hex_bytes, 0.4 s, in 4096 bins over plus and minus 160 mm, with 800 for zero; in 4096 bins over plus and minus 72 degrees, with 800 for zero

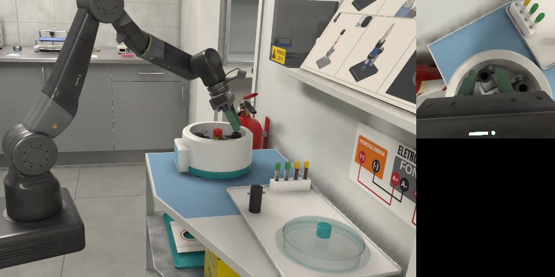R 112 388 1284, 48 87 -10, -19 -1 -98, 38. Base. Camera 532, 2 32 95, 100 -5 0

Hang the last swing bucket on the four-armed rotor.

9C7BAE72D7847D790E9D7800800800
